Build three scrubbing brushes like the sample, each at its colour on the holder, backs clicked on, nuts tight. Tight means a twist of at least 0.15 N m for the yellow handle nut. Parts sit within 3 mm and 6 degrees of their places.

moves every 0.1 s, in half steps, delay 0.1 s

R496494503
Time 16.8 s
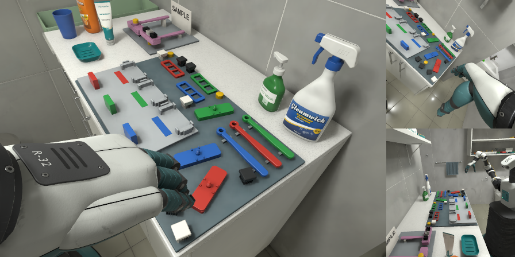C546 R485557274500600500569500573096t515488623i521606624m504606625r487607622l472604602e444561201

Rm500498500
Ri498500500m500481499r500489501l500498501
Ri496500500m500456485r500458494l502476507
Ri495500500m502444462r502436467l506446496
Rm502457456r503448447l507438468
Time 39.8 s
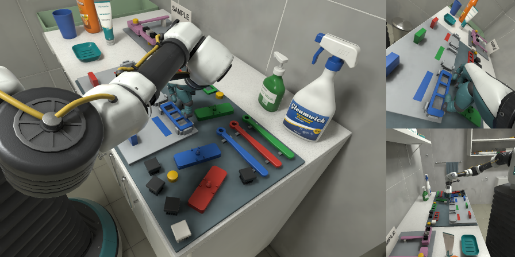C546 R498608377498600499459501591026t516518608i516575608m506544573r490540565l479539559e465550293

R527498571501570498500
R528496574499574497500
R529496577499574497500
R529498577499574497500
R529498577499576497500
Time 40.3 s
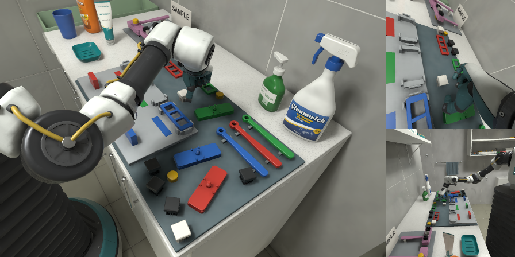C546 R506608395498600500520501598029t516516607i516577608m506544574r490540566l478539560e457567305

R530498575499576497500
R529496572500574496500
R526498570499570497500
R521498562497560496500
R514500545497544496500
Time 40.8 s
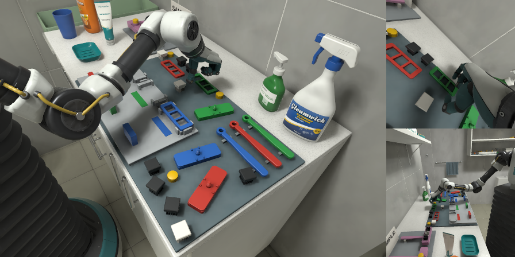C546 R514609414499600501575501566029t516516607i516578608m506544574r490540566l478539560e444579337

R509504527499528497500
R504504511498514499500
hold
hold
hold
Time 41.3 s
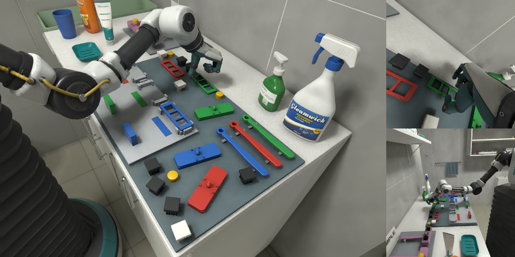C546 R516610419500600499586501551029t516516607i516578608m506544574r490540566l478539560e440577350

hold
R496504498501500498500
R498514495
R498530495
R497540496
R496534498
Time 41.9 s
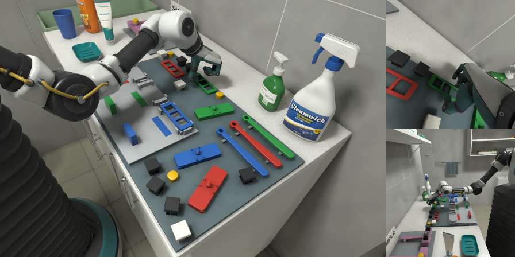C546 R516613418500600500586500551029t516516607i516578608m506544574r490540566l478539560e440578349

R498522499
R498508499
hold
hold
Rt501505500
